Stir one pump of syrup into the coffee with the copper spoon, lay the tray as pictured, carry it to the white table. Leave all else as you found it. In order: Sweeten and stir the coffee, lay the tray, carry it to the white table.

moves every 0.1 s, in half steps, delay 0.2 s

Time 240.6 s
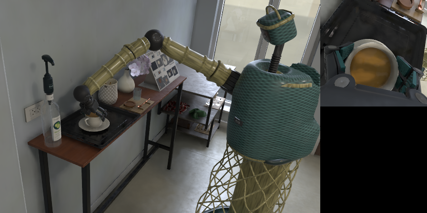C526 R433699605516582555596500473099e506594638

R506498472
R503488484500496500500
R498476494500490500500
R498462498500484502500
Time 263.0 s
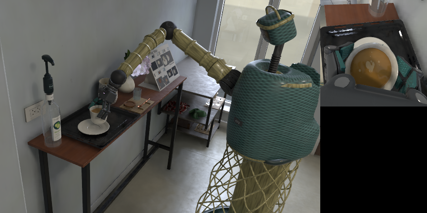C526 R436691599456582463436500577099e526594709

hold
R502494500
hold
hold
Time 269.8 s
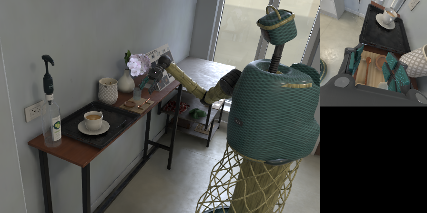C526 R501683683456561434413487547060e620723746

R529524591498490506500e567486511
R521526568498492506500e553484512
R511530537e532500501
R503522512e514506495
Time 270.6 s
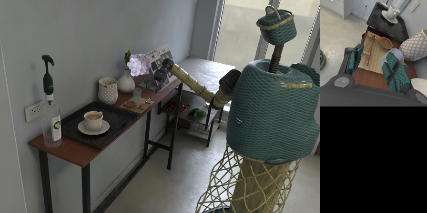C526 R508692706458556428410483539060e634725745

R499528492e532468521
R499538492e536462523
R499540490e534462521
R495536488500500500500e528460522
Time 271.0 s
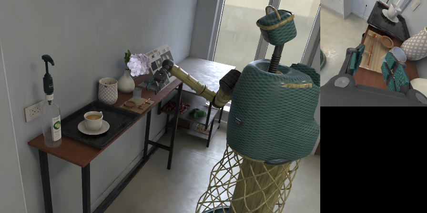C526 R508696705459556428409483539034e640719748

R493530485e520458524
R493522485e510464521
R495518486e507474515
R497508492e503486508
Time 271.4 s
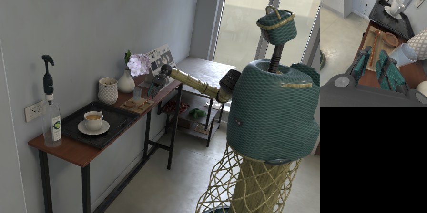C526 R507704702459556428409483538024e644711753

hold
hold
R502500498500500500476
hold
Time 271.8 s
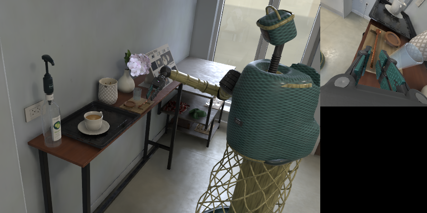C526 R506706701459556428409483539024e644709754

hold
hold
R500498500
hold
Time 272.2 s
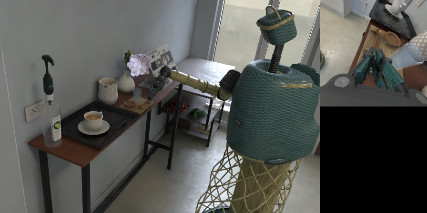C526 R506706701459556428409483539006e645709754

hold
hold
R506480494
R511458487
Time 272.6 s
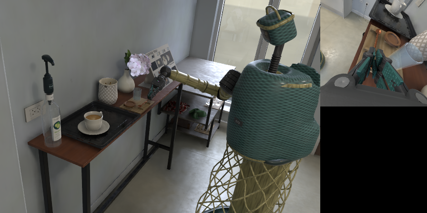C526 R506706701459556428409483539006e644709754

R511442467504502496500
R504436444507506491500
R492438423511508487500
R485444409511510485500
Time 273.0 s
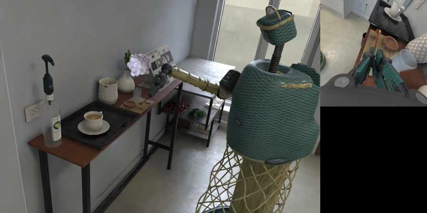C526 R508697696459559430410484540006e641703758

R480446404511512485500
R477448406513514483500
R473448408516514481500e372420520
R469450413516514479500e354442500
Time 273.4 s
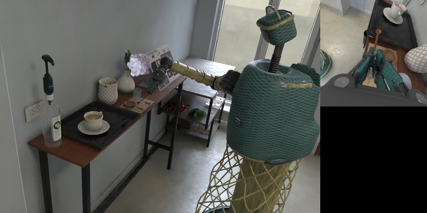C526 R504684677461569440412491546006e622687766

R462452419516516477500e339456483
R458454424516518477500e336448471
R456456428518516477500e344430465
R451458432520516478500e353412458
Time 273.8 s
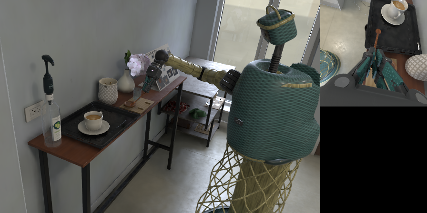C526 R496674659467582453417499556006e588674763

R451462436518518479500e373396456
R453466440516516481500e397378458
R456468442516514481500
R454470442516514481500
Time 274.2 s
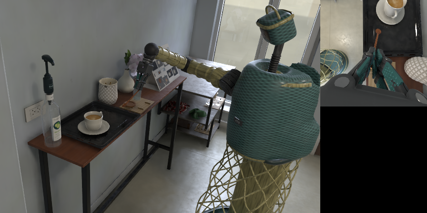C526 R485665645477592469425504566006e560651755

R450472444516516481500e425368434
R448474444516516481500e430372424
R444472441516516481500
R441474437518516479500
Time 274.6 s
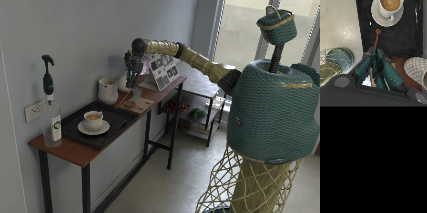C526 R473658632491598484435507576006e543622740

R435474435518516479500
R433476432518516479500
R429478432520518478500
R423478430520520478500
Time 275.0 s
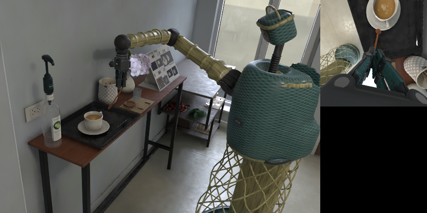C526 R461654620505600495445506583006e528600716

R424482428520518478500
R425486434518516479500
R438490447515514483500
R459496465511510489500
